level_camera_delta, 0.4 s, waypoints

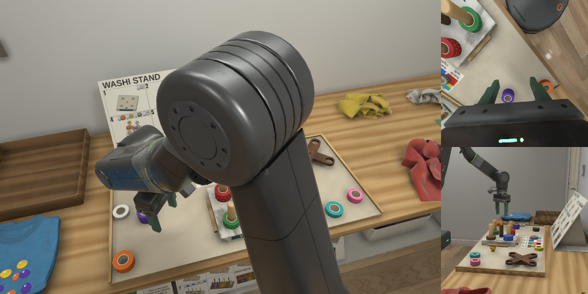R -159 614 422, 1 100 0, -39 0 -92, 66. Base. Camera 741, -2 68 73, 100 3 0

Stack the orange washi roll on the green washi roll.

R389559430500467501500 B500500500
